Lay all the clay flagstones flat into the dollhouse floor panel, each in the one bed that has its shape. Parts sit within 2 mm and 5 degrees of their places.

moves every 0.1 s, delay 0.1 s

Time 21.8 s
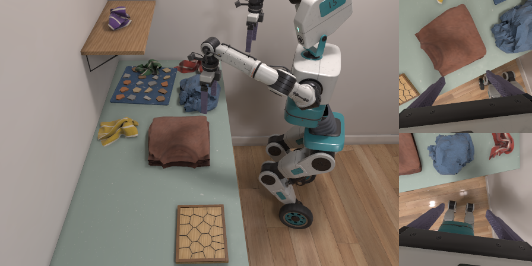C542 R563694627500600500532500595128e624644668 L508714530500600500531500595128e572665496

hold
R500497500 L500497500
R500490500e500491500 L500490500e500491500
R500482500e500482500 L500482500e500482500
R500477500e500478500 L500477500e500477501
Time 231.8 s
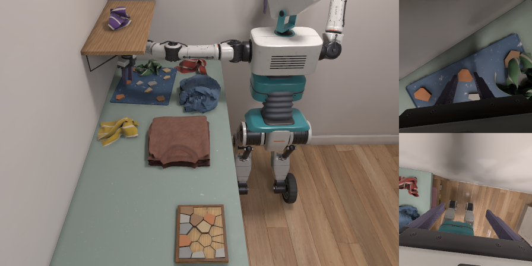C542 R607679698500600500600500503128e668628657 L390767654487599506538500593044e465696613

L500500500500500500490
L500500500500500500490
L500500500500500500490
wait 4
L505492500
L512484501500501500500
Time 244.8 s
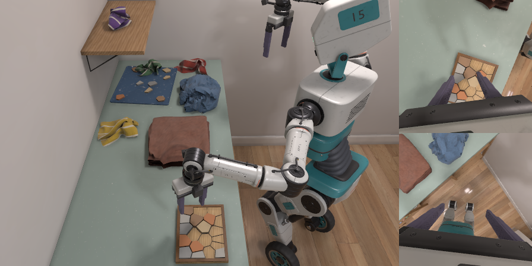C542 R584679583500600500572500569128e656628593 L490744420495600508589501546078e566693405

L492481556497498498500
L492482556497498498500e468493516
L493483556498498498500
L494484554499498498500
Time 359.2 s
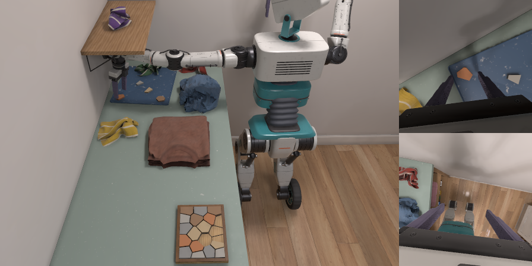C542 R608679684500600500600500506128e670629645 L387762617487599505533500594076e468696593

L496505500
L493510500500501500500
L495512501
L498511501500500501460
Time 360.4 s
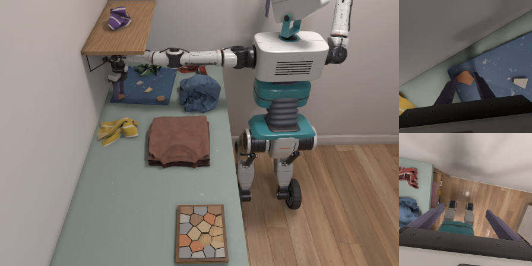C542 R608679684500600500600500506128e670629645 L385767617486599505534500594052e467697598

hold
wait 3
L503493502
L507486505500501500500
L515488509500504500500
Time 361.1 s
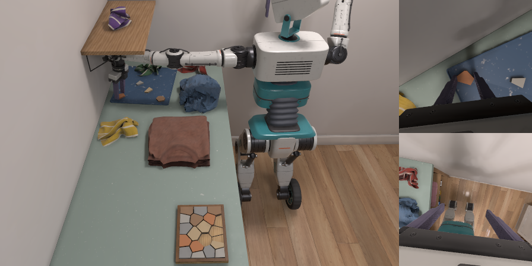C542 R608679684500600500600500506128e670629645 L386765618486599505535500594052e468696597

L523495514500508500500
L531499516500512500500e505502465
L542501517500517499500
L551502516500522498500
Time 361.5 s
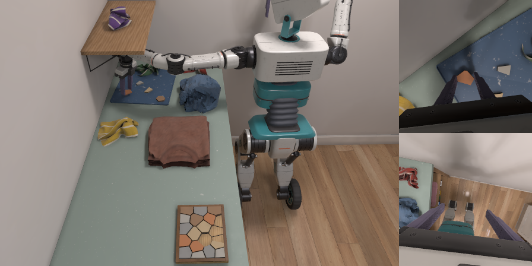C542 R608679684500600500600500506128e670629645 L397763624486599506548501588052e470696583

L558503511500526498500
L560503506501529498500
L561500499501532498500e519503462
L560496492500533498500
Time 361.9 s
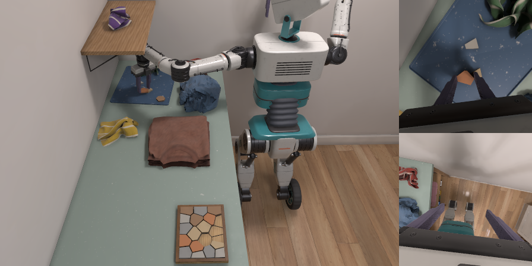C542 R608679684500600500600500506128e670629645 L421763628489599511578501562052e476695566

L557489486500534498500
L552480481500534498500
L544469478499531498500
L536461477499526498500e518498481
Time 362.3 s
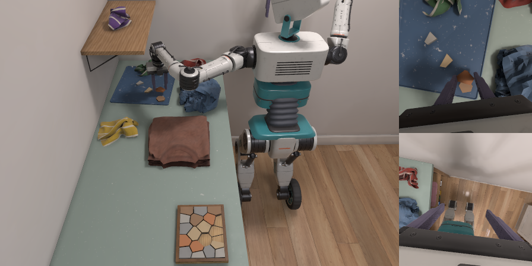C542 R608679684500600500600500506128e670629645 L445756622496599514598501518052e486695550

L526457478500520498500e515498485
L518456481500515499500e510495491
L512460485499510499500
L509467489499506499500
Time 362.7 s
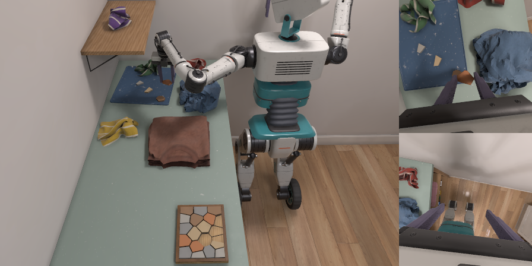C542 R608679684500600500600500506128e670628645 L455738613500599515600501490051e493694543

L505475493
L503484495
L501492498
hold
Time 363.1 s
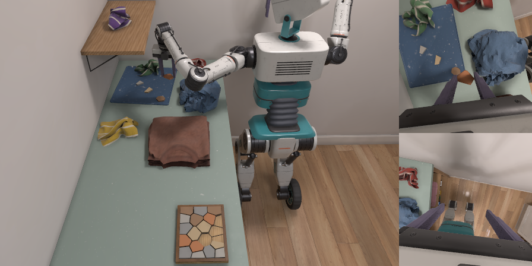C542 R608679684500600500600500506128e670629645 L457728610501599514599501487051e494691542

hold
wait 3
L500500499
hold
hold
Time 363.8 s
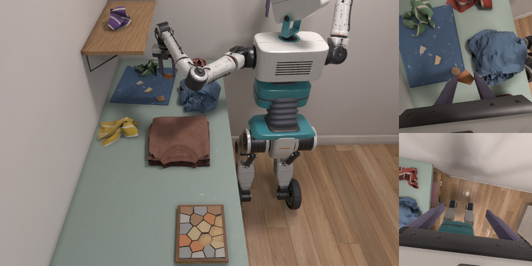C542 R608679684500600500600500506128e670629645 L457728610502599514599500487051e494690543

hold
B499500501
B495500507
B488500517
B479499528
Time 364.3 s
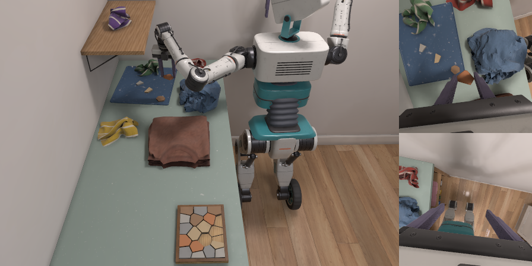C542 R606679683500600500600500508128e670629645 L457728607501599513599500488051e494690541

R499499498 L499500498 B471499539
B464499549
L500500498 B457498557
B452497564
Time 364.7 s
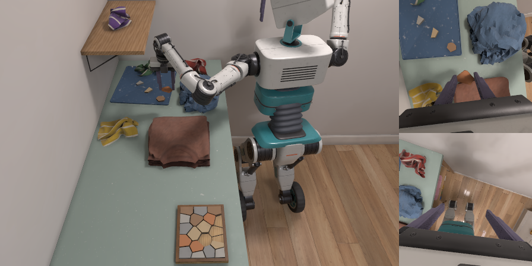C542 R596679669500600500598500520128e664629640 L458728574500599514600500501052e502690517

B448497570
R500500500 B446496574
L500500499 B444496577
B443496578
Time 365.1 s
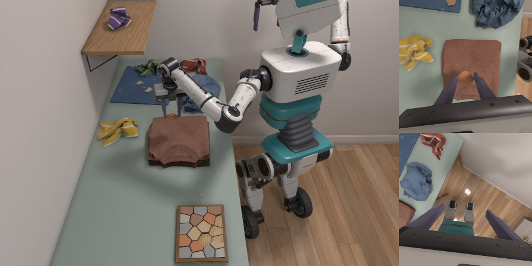C542 R583679642500600500591500541128e656629629 L469728519497599514597500523052e524690475

B443496577
B445496574
B449496569
B453497564
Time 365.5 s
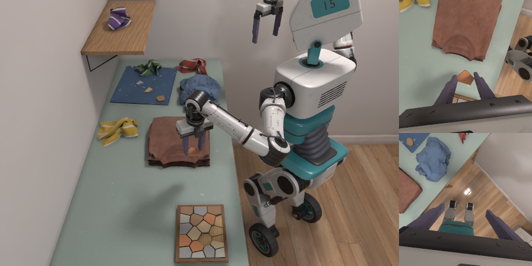C542 R577679611500600500579500561128e651629615 L494728465493599513589500545052e558691434

B458498557
L499500501 B465499548
L499500502 B472499539
B479499528
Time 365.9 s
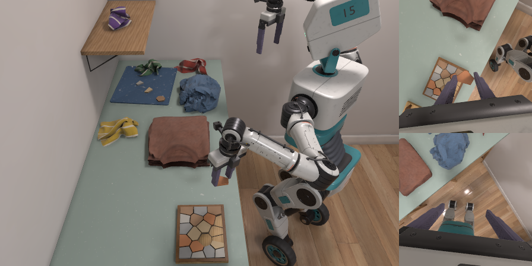C542 R577679589500600500568500573128e649629604 L519728431491599512581500559052e589691410

B487500517
R501500501 L499500501
hold
hold
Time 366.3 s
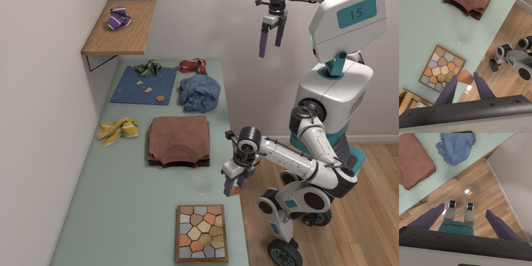C542 R578679583500600500565500576128e649629601 L526728423491599511578500562051e600691403

hold
hold
hold
hold
L495506495
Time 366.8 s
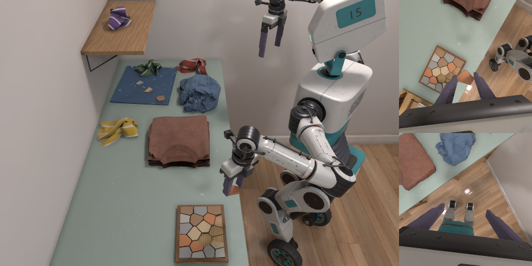C542 R578679583500600500565500576128e649629601 L526728424491599511578500562052e600690403

L489514490
L485525484
L483533479
L482538475500499501500
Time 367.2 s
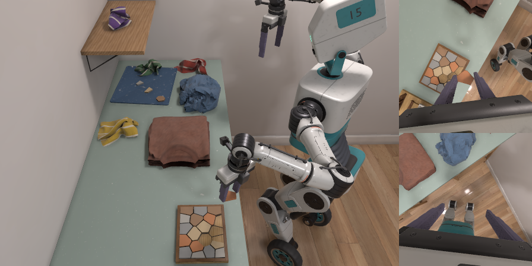C542 R578679583500600500565500576128e649629601 L522734419492599511578500562052e598692403

L482541473
L484539476
L487533482
L491526489
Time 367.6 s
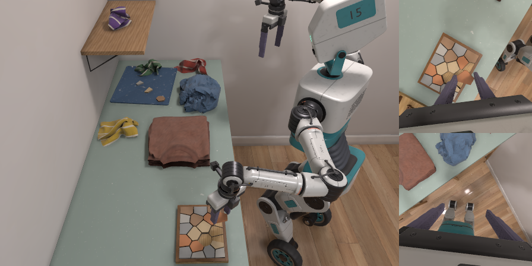C542 R578679583500600500565500576128e649629601 L515751409492599512578499563052e595695402

L496521495e497508500
L499514498
L500508500
hold
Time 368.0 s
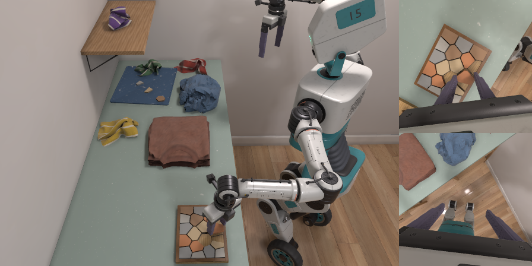C542 R578679583500600500565500576128e649630601 L512761406491599511578500563051e593698402

L500501500
L500501500
hold
hold
